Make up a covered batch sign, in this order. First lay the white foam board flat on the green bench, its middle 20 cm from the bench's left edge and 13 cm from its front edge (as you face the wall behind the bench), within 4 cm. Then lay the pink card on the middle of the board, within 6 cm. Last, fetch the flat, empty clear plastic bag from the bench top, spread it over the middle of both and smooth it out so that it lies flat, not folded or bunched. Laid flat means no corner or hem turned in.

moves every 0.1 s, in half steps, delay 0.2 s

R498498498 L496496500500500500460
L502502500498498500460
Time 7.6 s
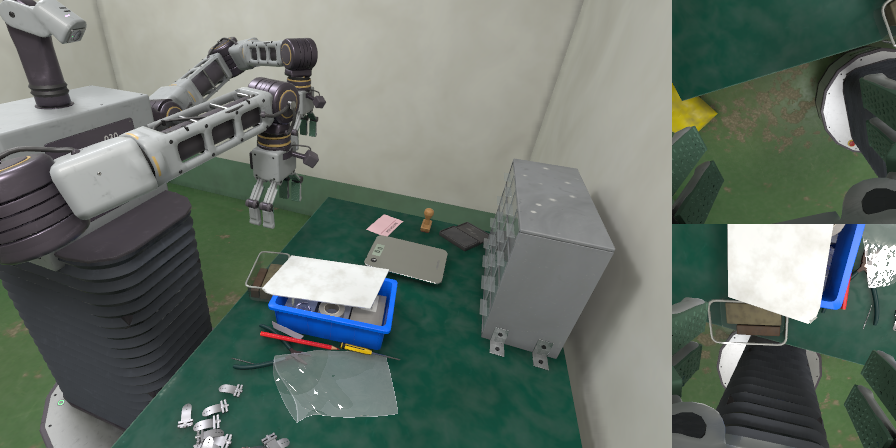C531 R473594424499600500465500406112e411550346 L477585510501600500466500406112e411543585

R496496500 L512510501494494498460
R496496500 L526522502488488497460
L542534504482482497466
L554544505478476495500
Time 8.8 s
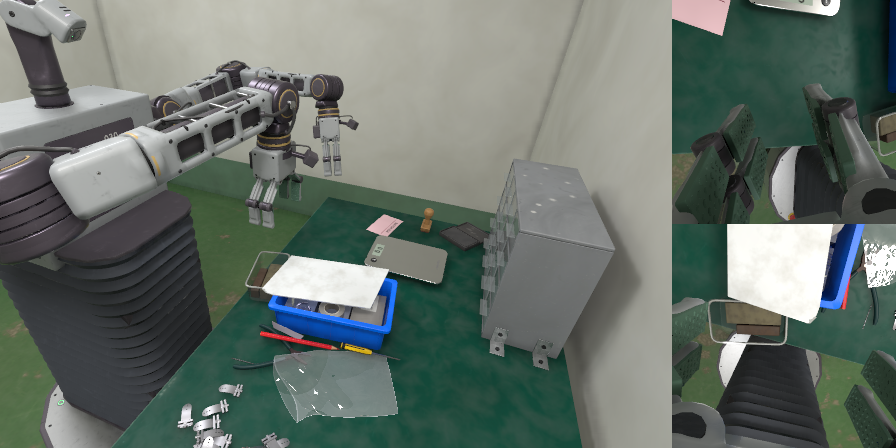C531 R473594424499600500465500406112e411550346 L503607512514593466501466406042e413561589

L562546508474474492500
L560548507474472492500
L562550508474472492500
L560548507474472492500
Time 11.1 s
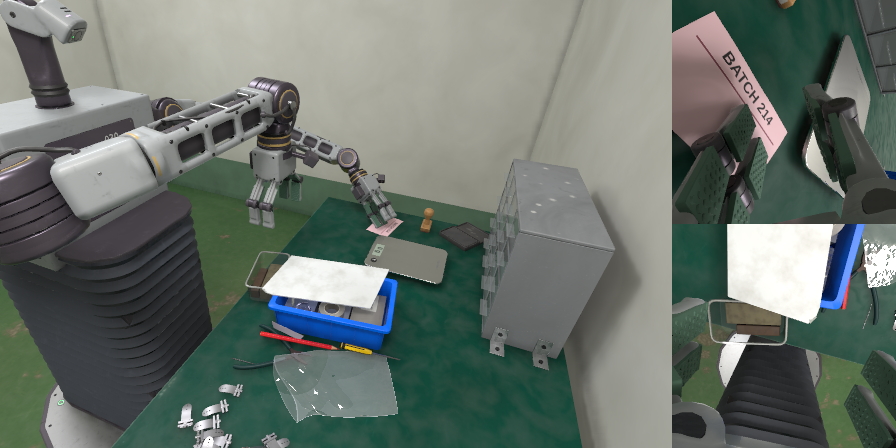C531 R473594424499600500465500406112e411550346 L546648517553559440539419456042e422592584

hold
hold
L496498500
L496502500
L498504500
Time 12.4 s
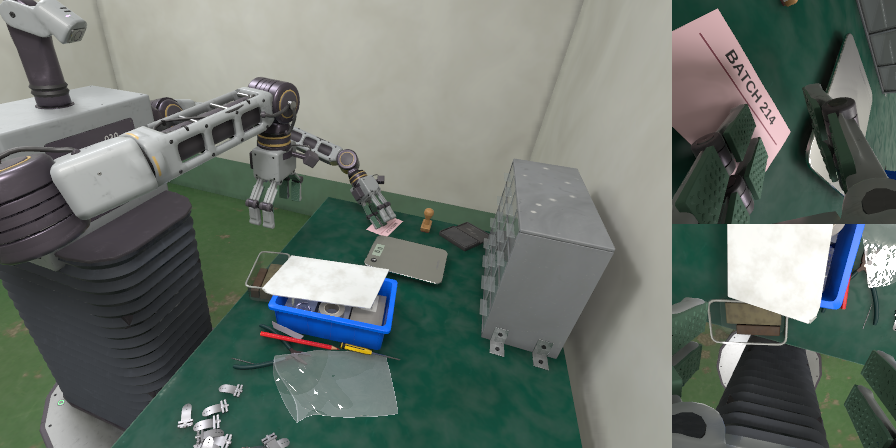C531 R473594424499600500465500406112e411550346 L546649517553559440539419456042e422592584

hold
L500498502500498500500
L502498508500496500500
L509500525500492500500
L516500541500486500500
L521500551500484500500
L521498555500482498500
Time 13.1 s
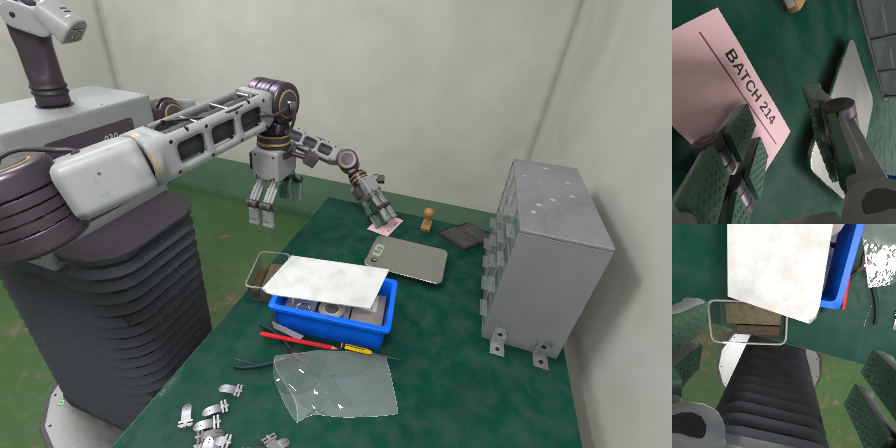C531 R473594424499600500465500406112e411550346 L547649519555559441540419457042e422592584

L523498555500482498500
L521498553500482500500
L518498543500484500500
L512498533502488500500
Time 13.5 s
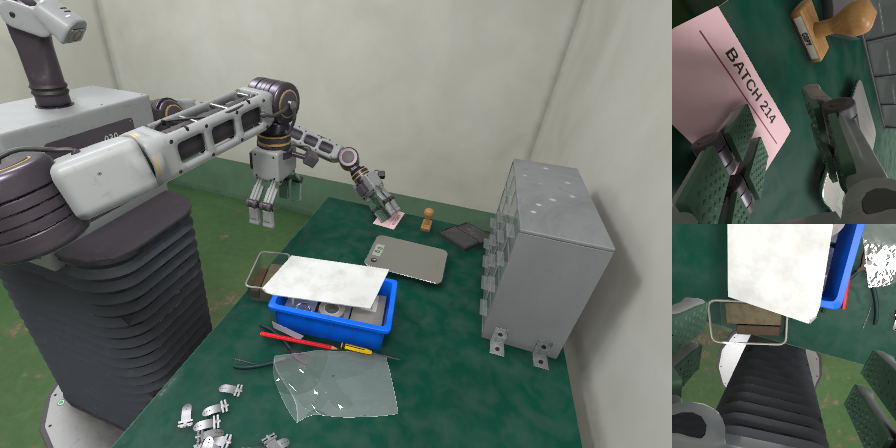C531 R473594424499600500465500406112e411550346 L552650530562558448545419463042e421591585

L505498518
hold
hold
hold
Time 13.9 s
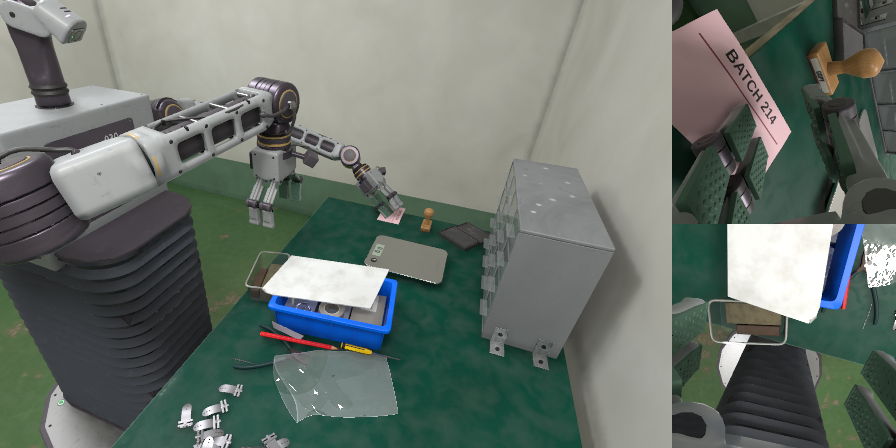C531 R473594424499600500465500406112e411550346 L555650538566559453548419466042e421590585

L496490500
L494476498
L487450489
L475428481498500498503
L462424468496504498500
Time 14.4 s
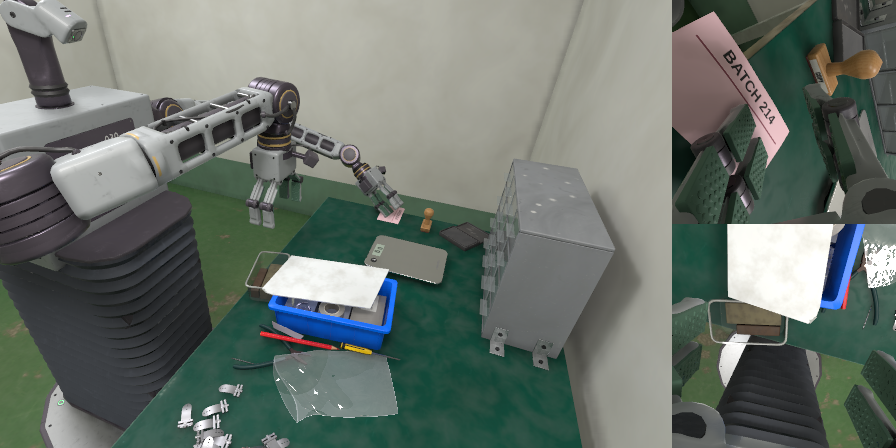C531 R474594424499600500465500406112e411550346 L555648537566559453548419466042e421589585

L455434455494510498500
L459458446490518497500
L465478442486524495500
L466490438484528493500
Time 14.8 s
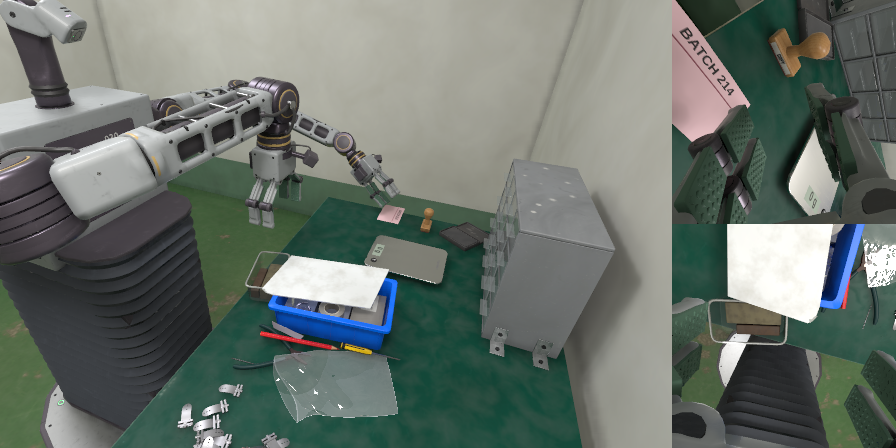C531 R473594424499600500465500406112e411550346 L547633530565556449545417467045e417573589

L464492434482532491500
L462492430481534491500
L462492430480534493500
L462492428480532493500e515554489
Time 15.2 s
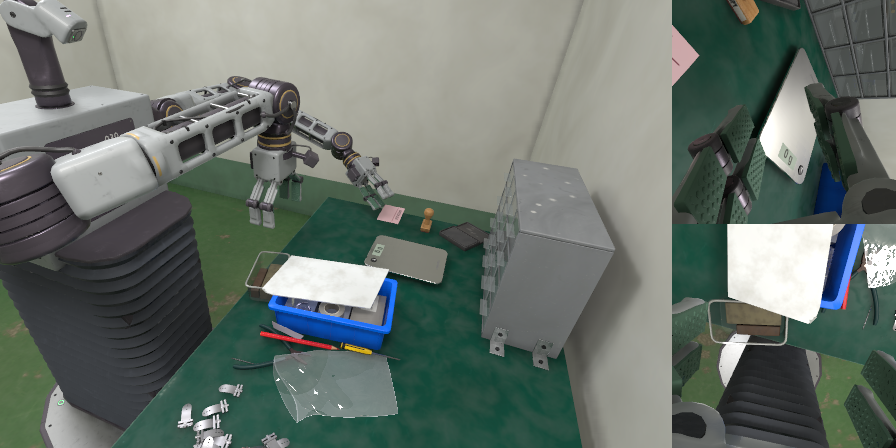C531 R474594424499600500465500406112e411550346 L541632518556548433536413467045e417574588

L462494428481532491500
L462492428481534491500
L462494430480534493500e516592473
L462492430480534493500e514606465
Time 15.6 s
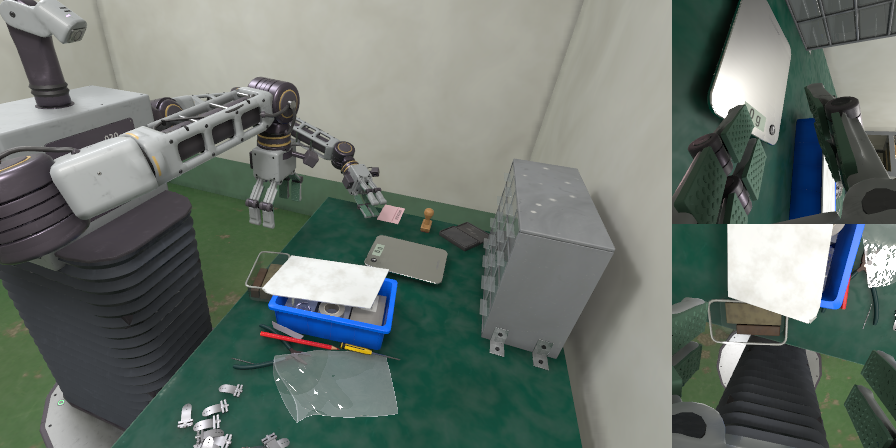C531 R473594424499600500465500406112e411550346 L534631503541535415523407473045e419584587

L460496432480534493500e515610455
L462492430481534491500e517606445
L464490430481532491500e520600435
L462492430482532491500e522592427
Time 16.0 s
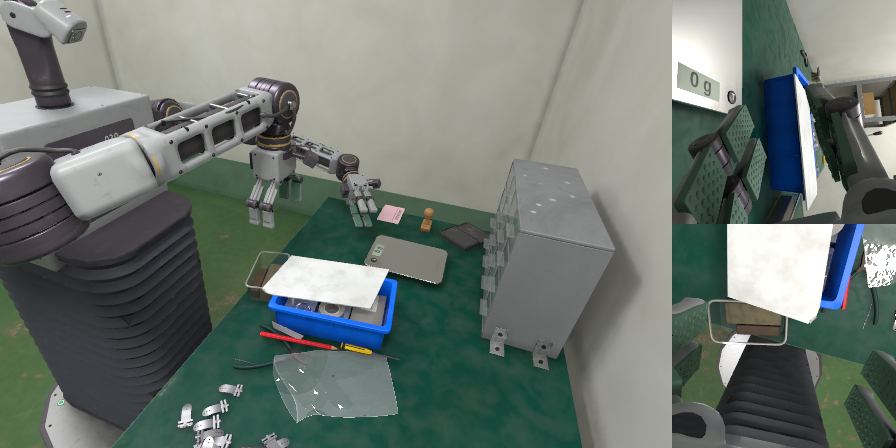C531 R473594424499600500465500406112e411550346 L526630488519520404513402482045e422603580

L462492430482532493500
L466498432484528493500
L470504432486524495500
L476514438490516495500
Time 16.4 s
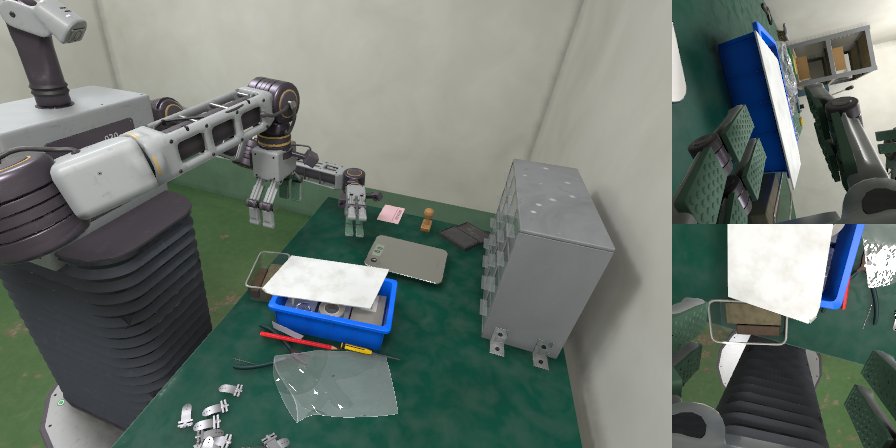C531 R473594424499600500465500406112e411550346 L519630474497507400504400493045e426621567

L481522443496508498500
L489520455
L492514469500500500500
L495506484
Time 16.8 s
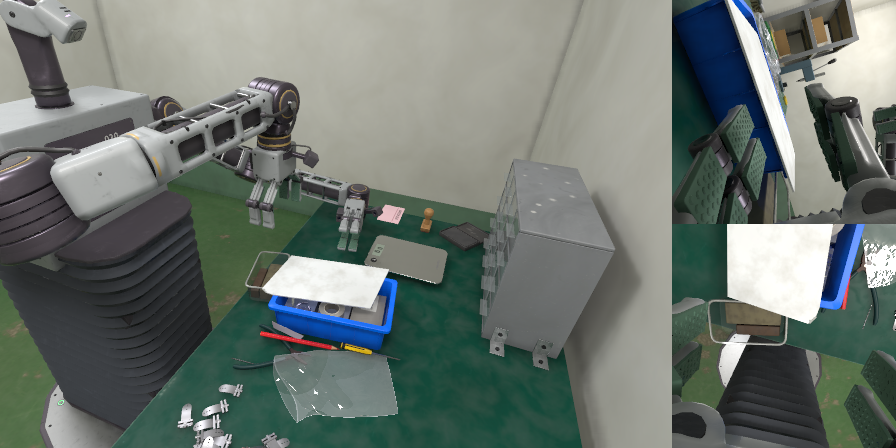C531 R473594424499600500465500406112e411550346 L514633461484500401500400500045e430628557

L496502494
hold
hold
L493500488500500500488
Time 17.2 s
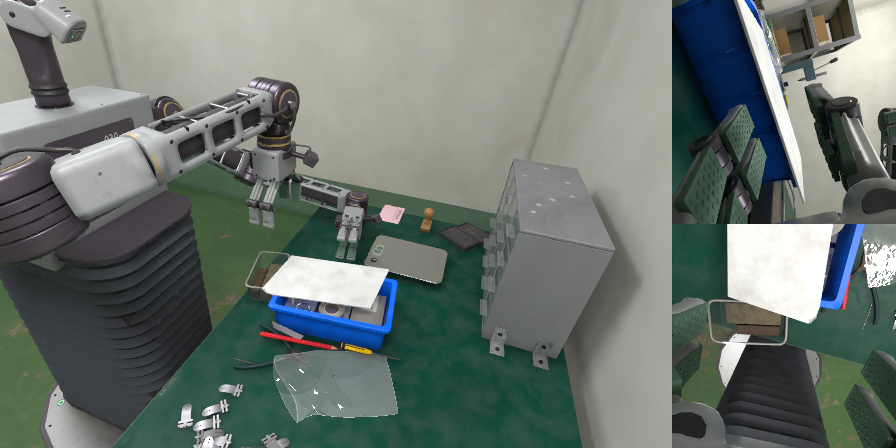C531 R473594424499600500465500406112e411550346 L514635457484499401500400501045e430629555

L490506471
L487512455e511508481
L487512445502500500500e513508477
L487506447
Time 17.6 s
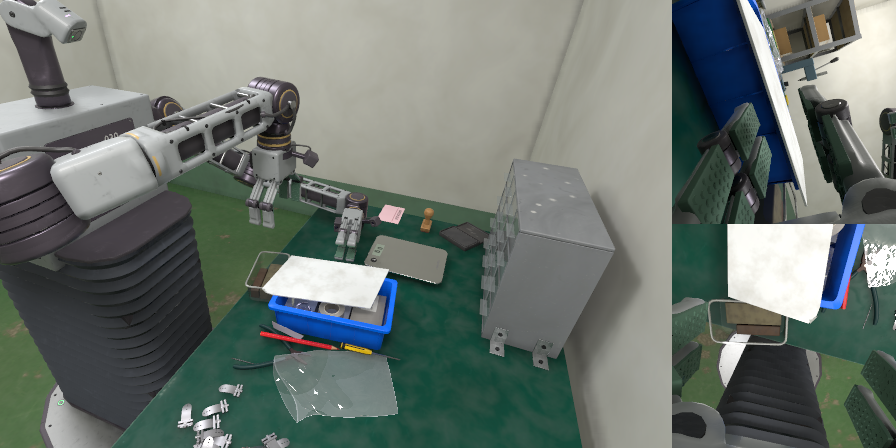C531 R473594424499600500465500406112e411550346 L513637454484499401500400501033e430630554

L489500455
L492498467
L493498476
hold
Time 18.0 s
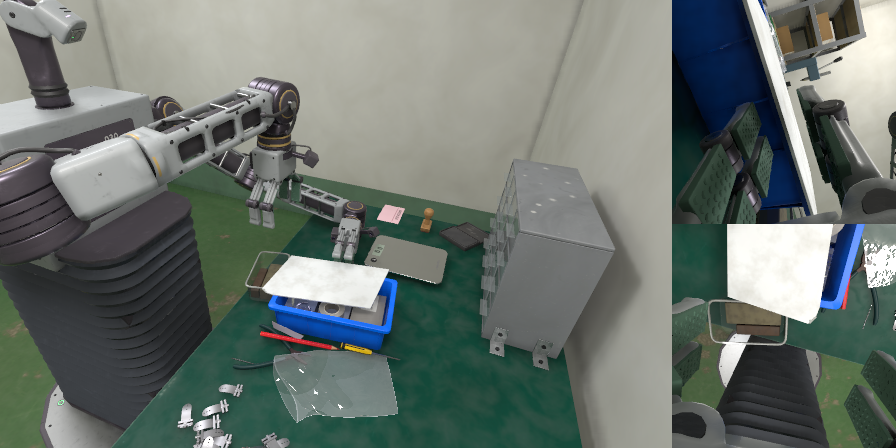C531 R473594424499600500465500406112e411550346 L511639443484500401500400500033e432633549

hold
L498496500
L498496498500500498467
hold
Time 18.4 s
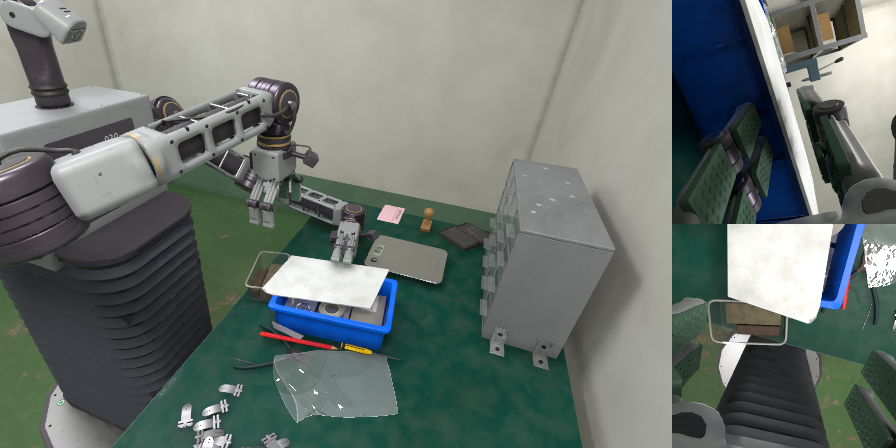C531 R473594424499600500465500406112e411550346 L510639441484500401500400500033e432633548

hold
hold
hold
L496502500
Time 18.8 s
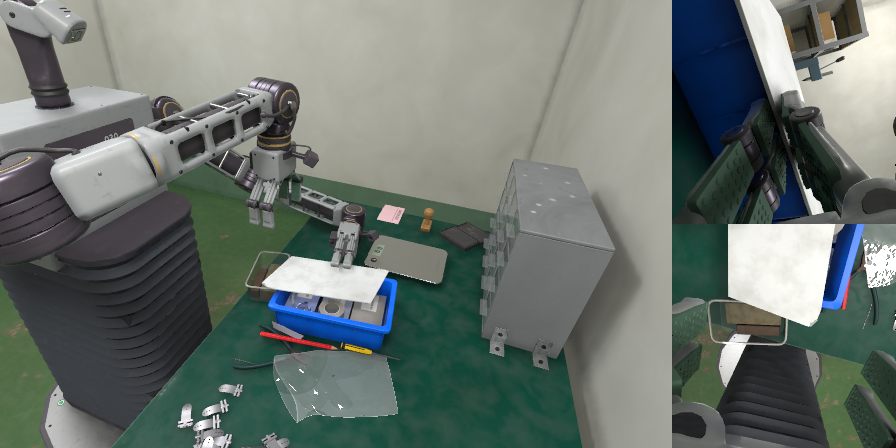C531 R473594424499600500465500406112e411550346 L510639440484500401500400500006e432633548

L498496500
L498490502
L500480508
L501468518
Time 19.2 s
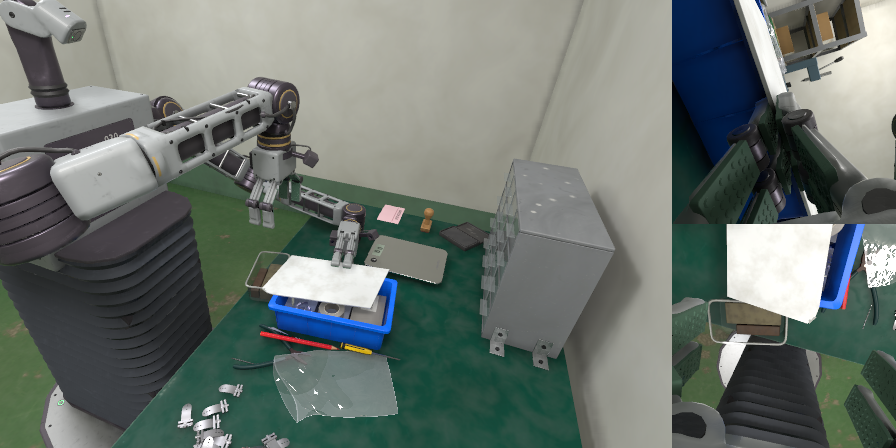C531 R473594424499600500465500406112e411550346 L510638440484500401499400500002e432633548

L501466522
L501472520
L499482512
hold
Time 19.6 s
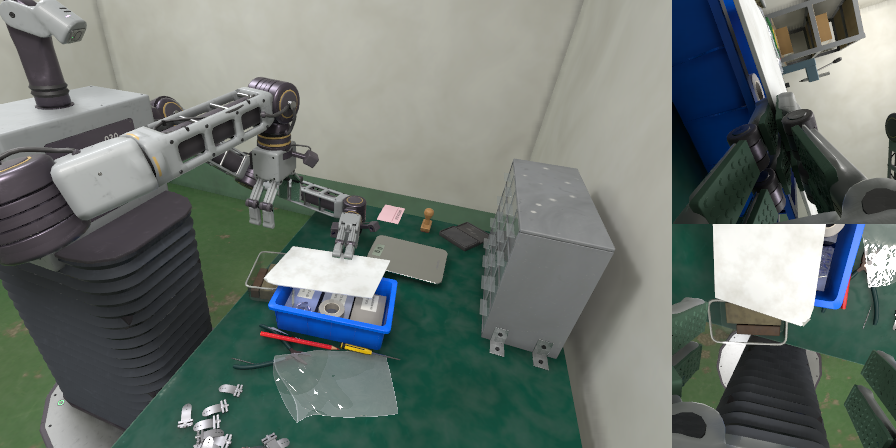C531 R473594424499600500465500406112e411550346 L511633444484501401500400499002e432631551

hold
L498496500
hold
L496496506500498500500
L495496516500492500500
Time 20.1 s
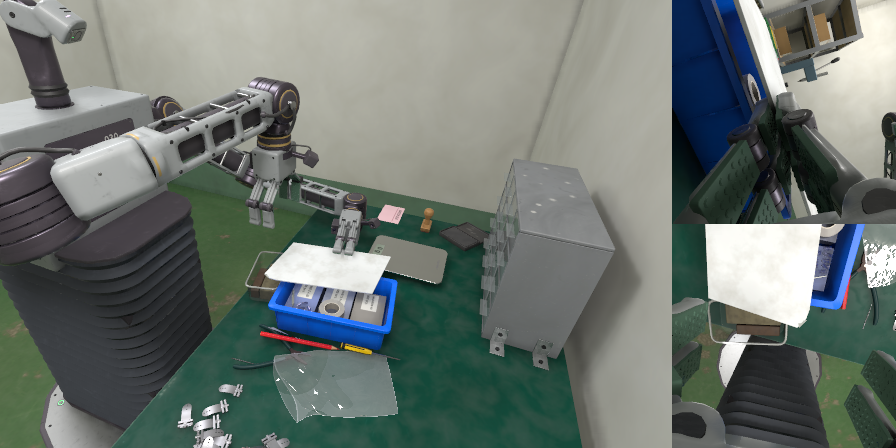C531 R473594424499600500465500406112e411550346 L511632445484500401500400500002e432630552

L492494534502484502500
L489492551502476502500e454482563
L486490561504470500500e446470575
L486492561504470500500e446464571
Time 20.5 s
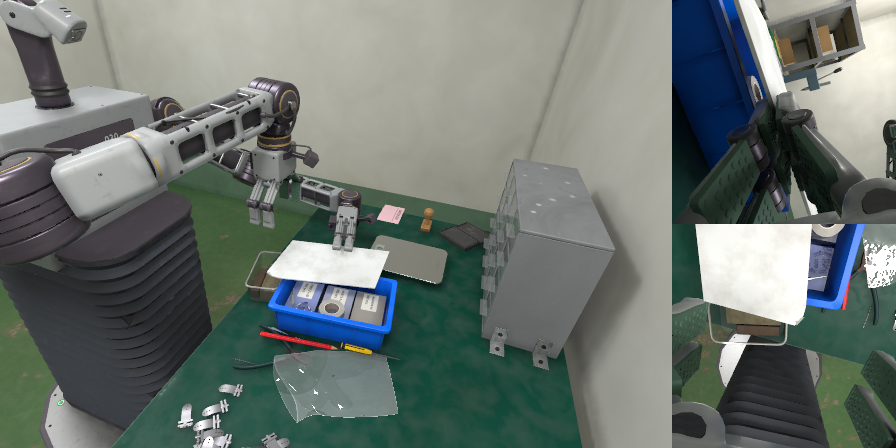C531 R474594424499600500465500406112e411550346 L510632450492501400501400499002e428630557

L489492557502474500500e450468559
L489494551502476500500
L489492547502476500500
L489492545502478500500
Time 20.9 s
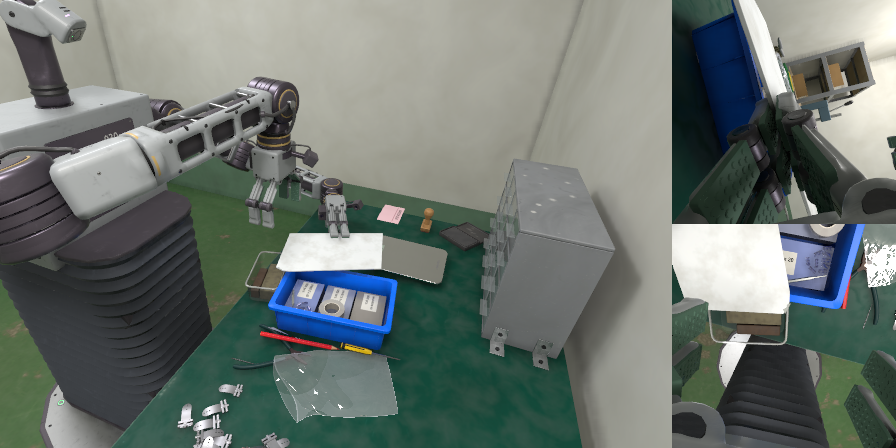C531 R473594424499600500465500406112e411550346 L508630463513504401502400496002e416622572

L489492547502478500500e449494523
L489492547502478500500e441504517
L489492547502476500500e437510510
L489492551502474500500e434514506
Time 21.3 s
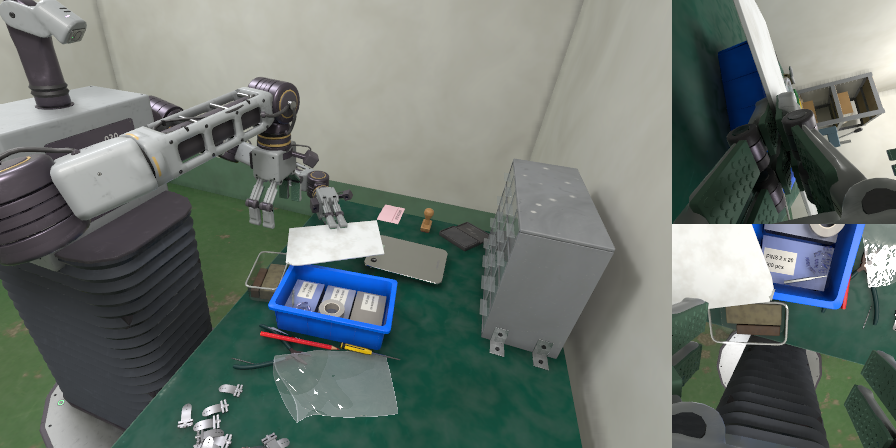C531 R473594424499600500465500406112e411550346 L506630473530506405503400495002e405618581

L489494559504472500500e426516504
L486498565504470502500e420516499
L486504569504468504500e416514497
L486512575506464506500e418500501
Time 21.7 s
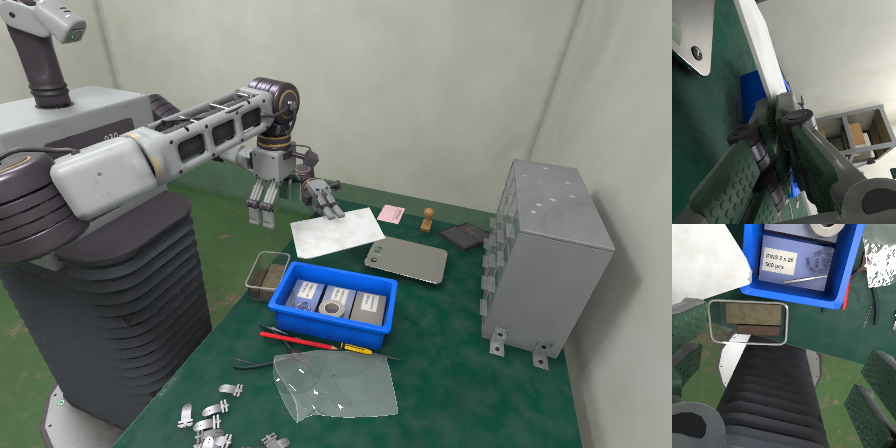C531 R473594424499600500465500406112e411550346 L504629485548509413504400493002e390619583

L485518577506462506500e427476510
L486520575506462506500e439460516
L486520569508466506500e451460515
L486520563506470506500e465456516
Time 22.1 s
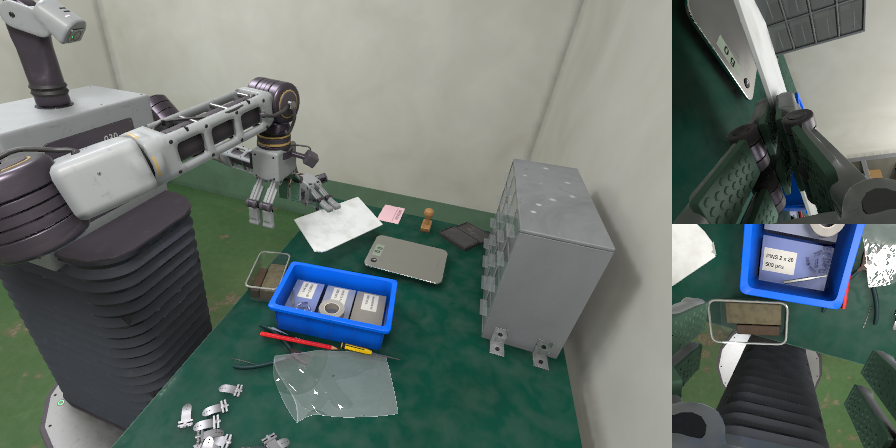C531 R473594424499600500465500406112e411550346 L502632501568514428511401491002e372617584

L489514553504474506500e481444521
L492510536504482504500e497448520
L495504520502490502500
L495502514502494500500
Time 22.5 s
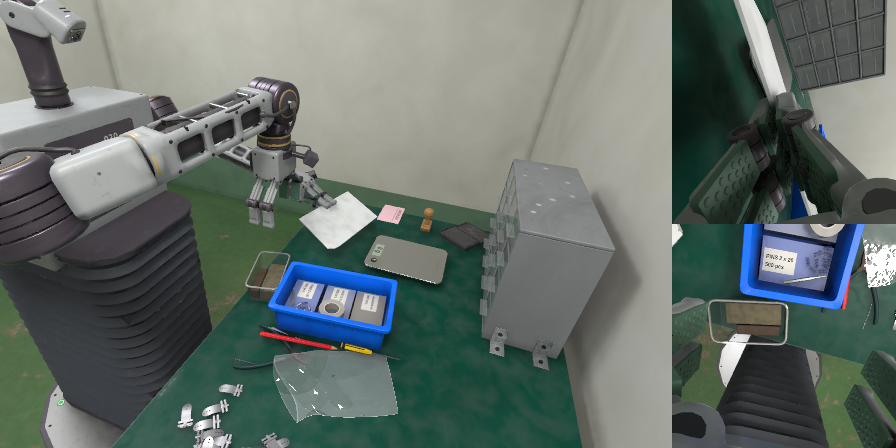C531 R473594424499600500465500406112e411550346 L499636514580520444518402490002e363607588

L493496512e482516491
L491496512500496500500e460568462
L495502512500492502500e451602439
L497506512502490502500e465588442
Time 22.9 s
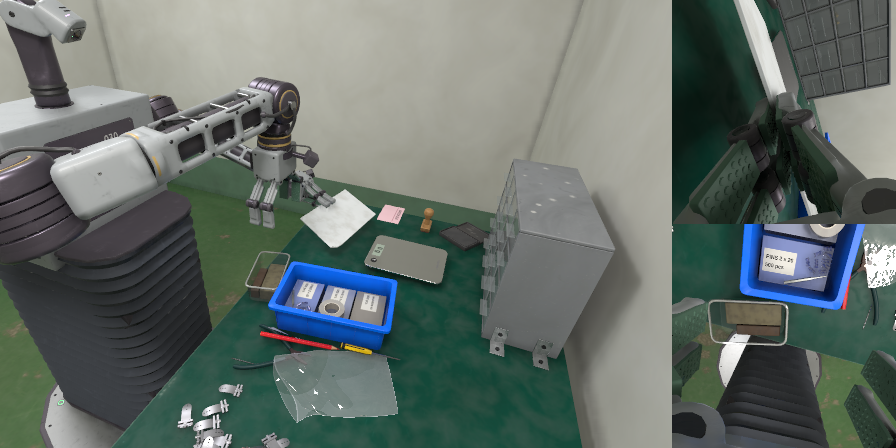C531 R474594424499600500465500406112e411550346 L499637517582522447519402489002e362604589

L497504512502492502500e480552461
L495504514502492502500
L495508518502490502500
L492520526502488502500
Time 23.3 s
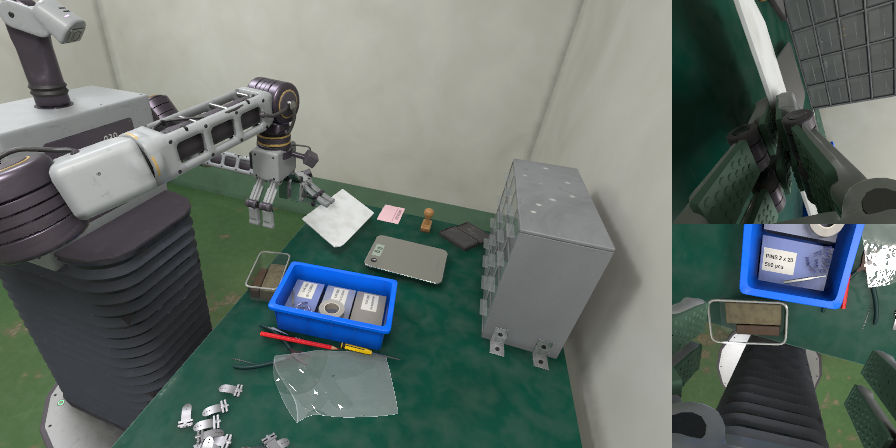C531 R473594424499600500465500406112e411550346 L498638520585523453521403490002e353620578

L493530524502490502500
L495536514502494502500
L498530504
L498522500
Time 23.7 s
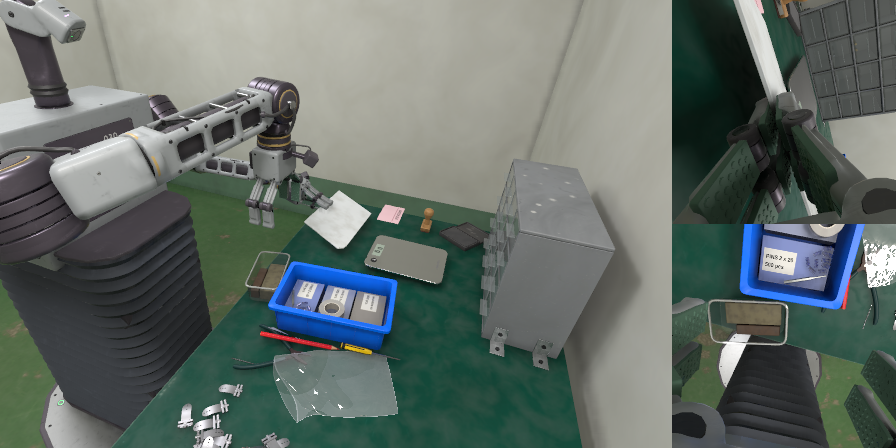C531 R473594424499600500465500406112e411550346 L497644524588525460523403490002e349625573

L496512500500500500518
L496502500
L496500498504500504500
L498502498507500514500
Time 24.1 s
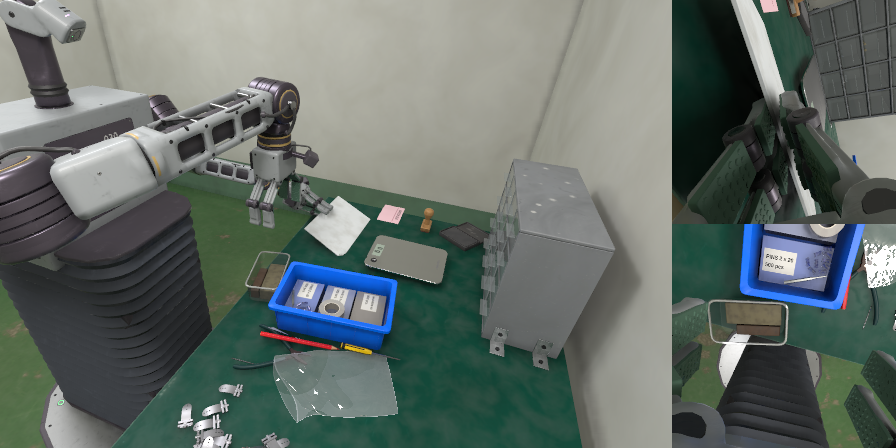C531 R473594424499600500465500406112e411550346 L497649525588526460524403490023e349624573

L490504503509500521500
L475504511507500518500
L463504514505500512500
L463500514
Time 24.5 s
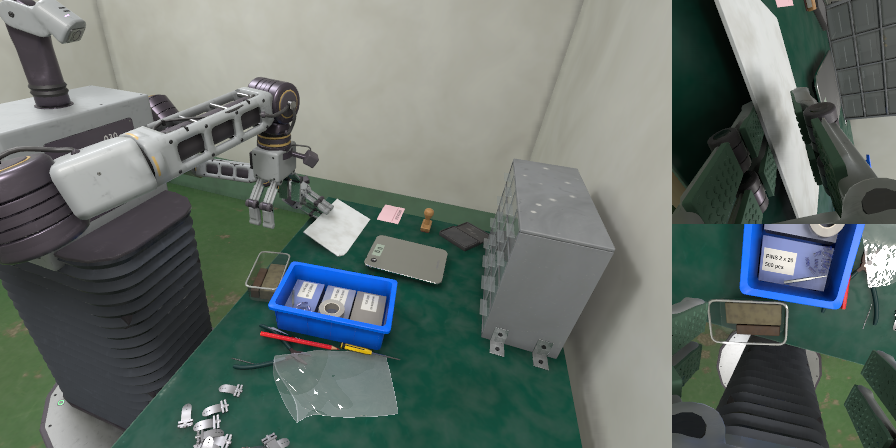C531 R473594424499600500465500406112e411550346 L496650525585537462534407485024e349628570

L471498512e476492493
hold
hold
hold
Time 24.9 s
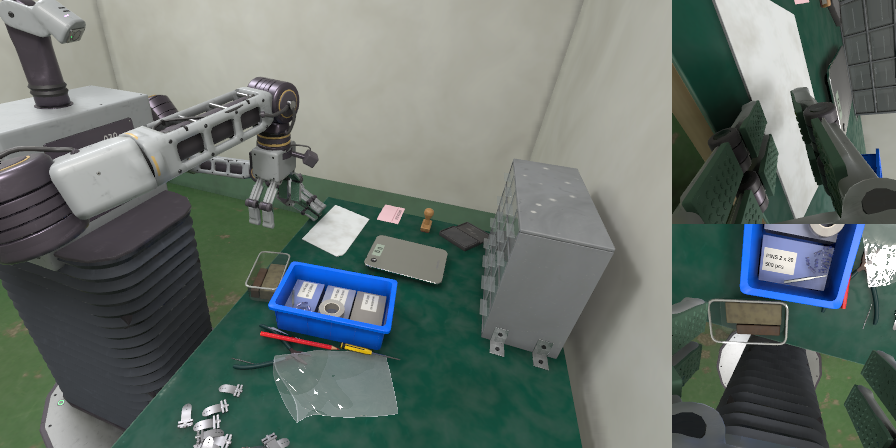C531 R473594424499600500465500406112e411550346 L490651528583540462537409484024e343625569

hold
L498484500
L502470502500500500518
L519462513502502500500
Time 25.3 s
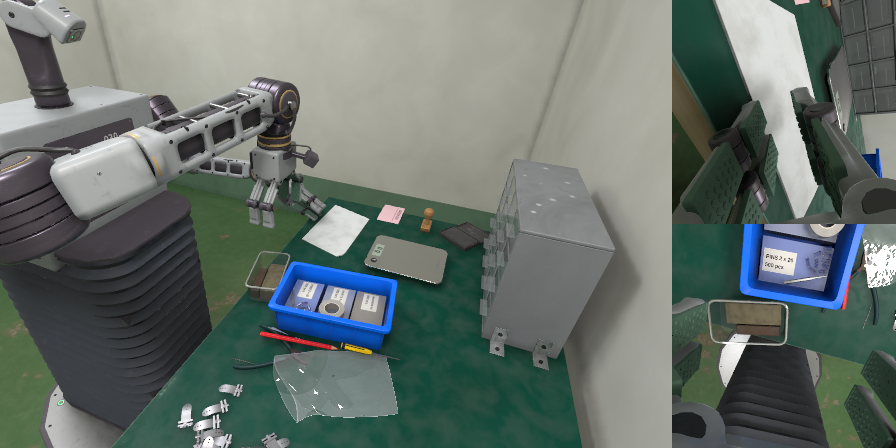C531 R473594424499600500465500406112e411550346 L490651528583540462537409484024e342625569

L539464526502504500500
L560478540500506502500
L577490551500506502500
L585496557502508502500
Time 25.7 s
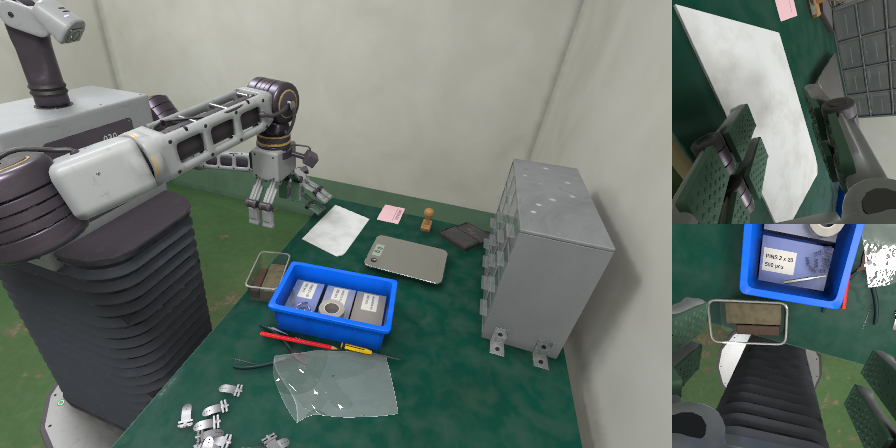C531 R473594424499600500465500406112e411550346 L496644532582541461537409483042e347624572

L585498559502508502500
L583498557502508502500
L583500557502508500500e593490517
L585500557504508500500
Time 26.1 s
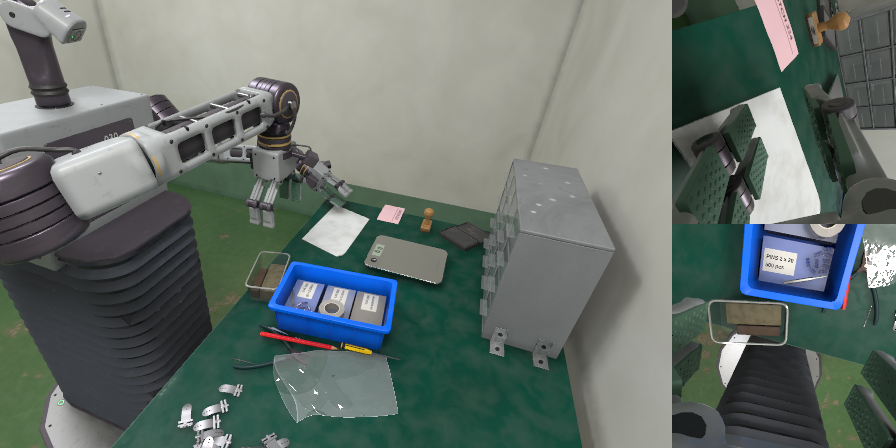C531 R474594424499600500465500406112e411550346 L514644544579543456538410480042e366622580

L585500559504506502500
L583502557502506502500e600472510
L579506553502506502500e597452514
L563514546504506502500e582462505
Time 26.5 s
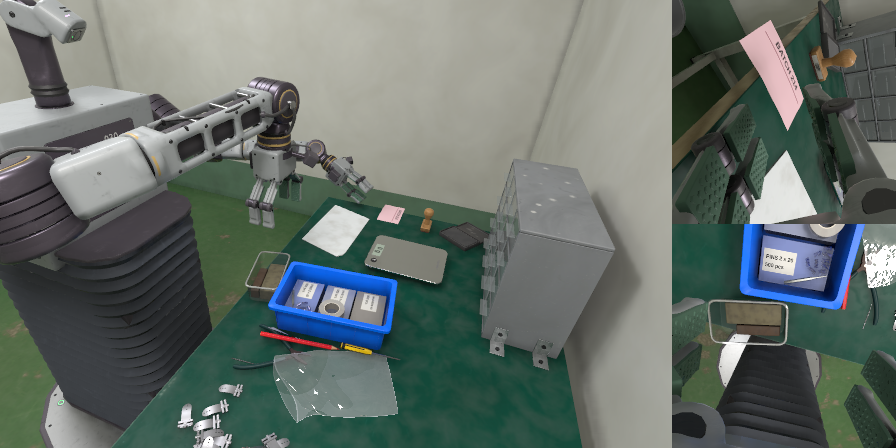C531 R473594424499600500465500406112e411550346 L533645556576544452537410477042e385620583

L544524535e563488492
L521542517e537512484
L506548502e521522481
L496542498500500500500e511522485
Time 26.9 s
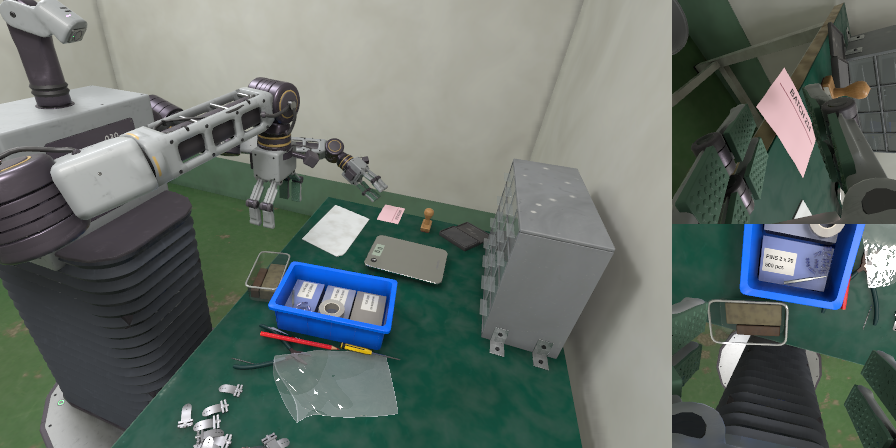C531 R474594424499600500465500406112e411550346 L545649565573545449537411474042e402614584

L496526498
L496512498
hold
hold
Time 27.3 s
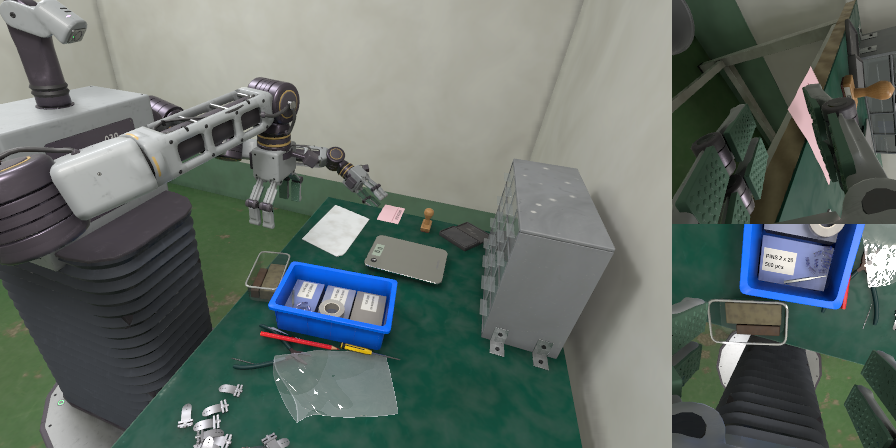C531 R473594424499600500465500406112e411550346 L546657565573545449537411474042e404618581

hold
hold
L506496494
L519494487
L531494480
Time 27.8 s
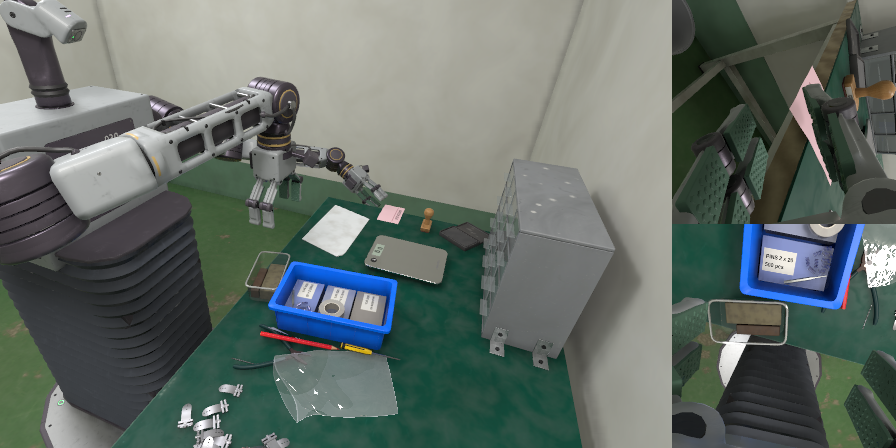C531 R473594424499600500465500406112e411550346 L546657565573546449537411474042e404618581

L538494474
L533494476
L525492481502500498477
L511490491
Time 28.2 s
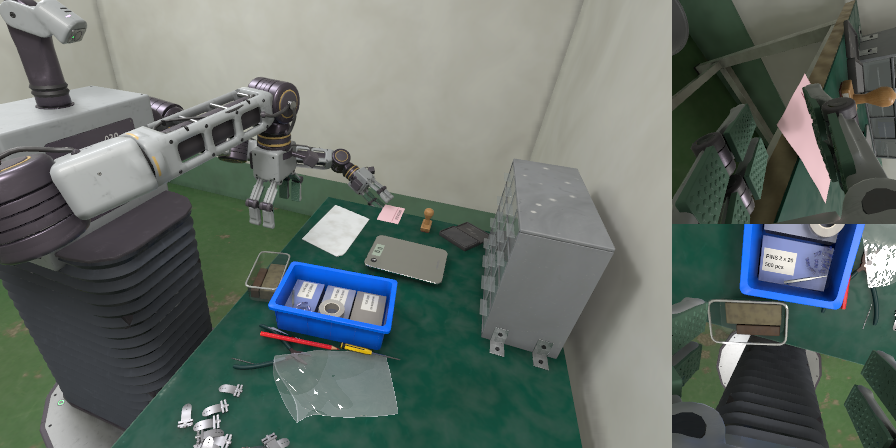C531 R473594424499600500465500406112e411550346 L552657561573545449537411474042e410618578

L500486498500500500462
L496482500
L496478500
L498480498
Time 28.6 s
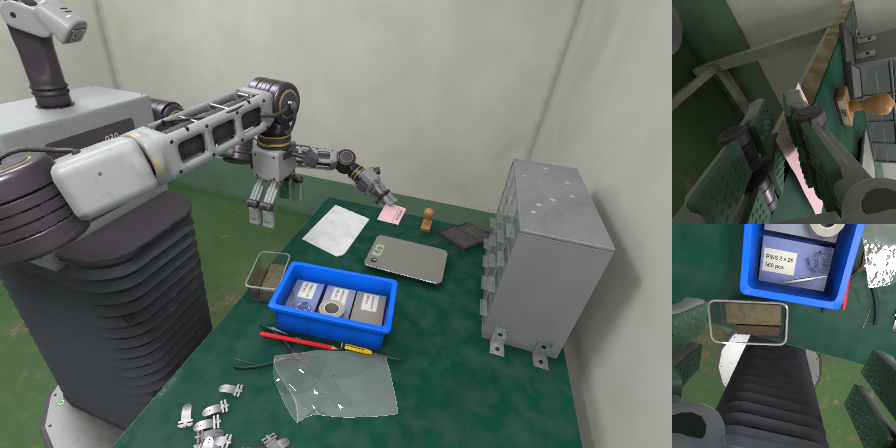C531 R473594424499600500465500406112e411550346 L556656559573545449537411474003e414618577

L498486498
hold
L496492500
L494474496
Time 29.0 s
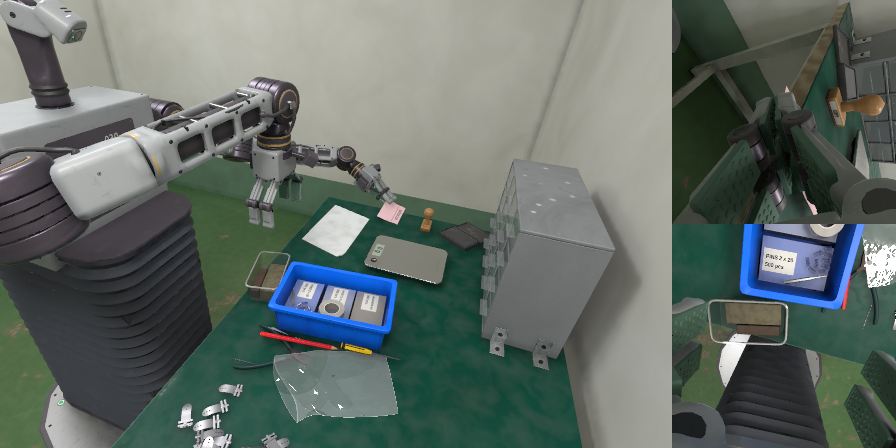C531 R473594424499600500465500406112e411550346 L556653559573546449537411474001e414617578

L495454490e499474516
L493442488
L493446490
L494464494
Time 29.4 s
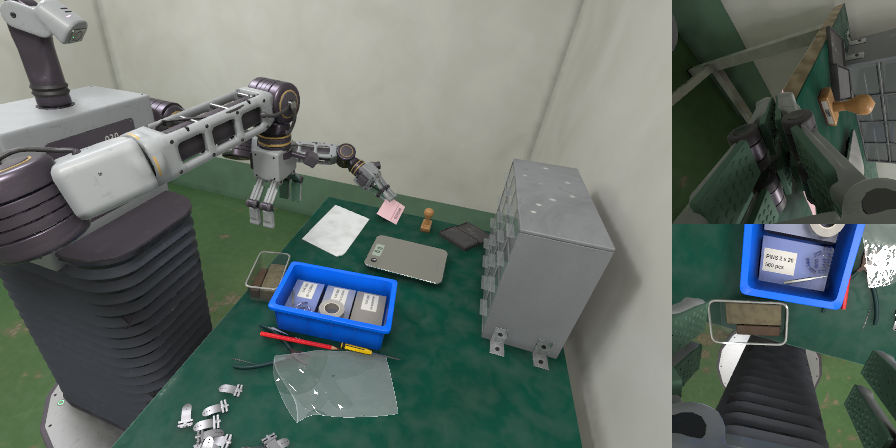C531 R473594424499600500465500406112e411550346 L556649558573545449537411474001e413614580

hold
hold
hold
hold
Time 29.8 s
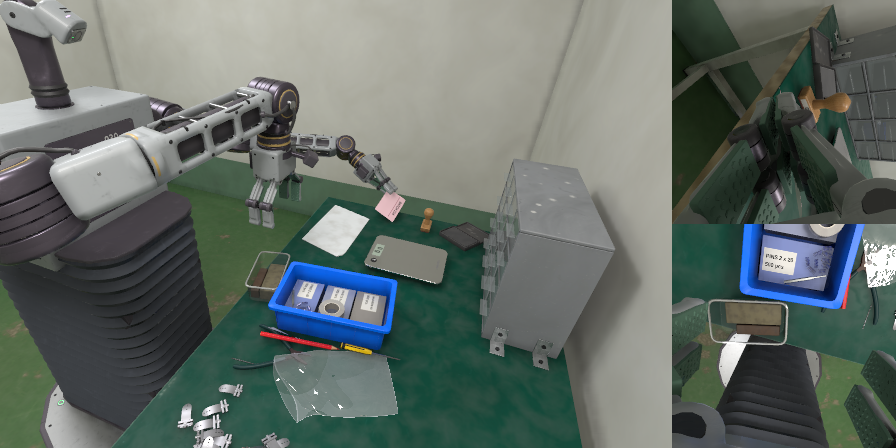C531 R473594424499600500465500406112e411550346 L555642557573546449537411474001e412610582

L484492493
L471488484
L453484473e462516506
L440480464e448542495
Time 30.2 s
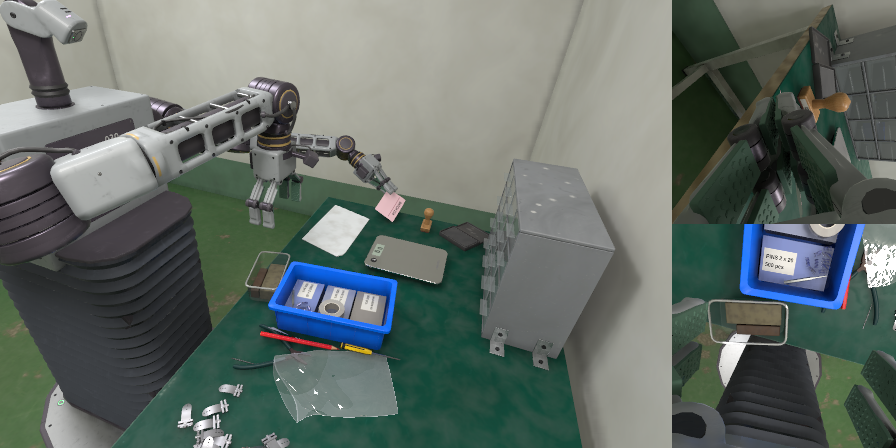C531 R473594424499600500465500406112e411550346 L554642556573545449537411474001e411610583

L426480458498500498500e435566482
L417484453e427564480
L413492451496500496500e421548483
L411498449496500494500
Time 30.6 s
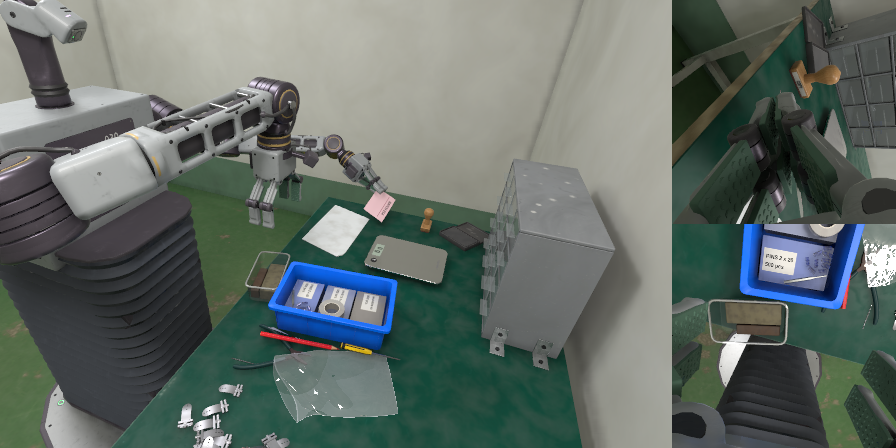C531 R473594424499600500465500406112e411550346 L543639550573545449537411474001e399617583

L409502449494500494500
L411504447494500494500
L417506449
L424508456496500496500
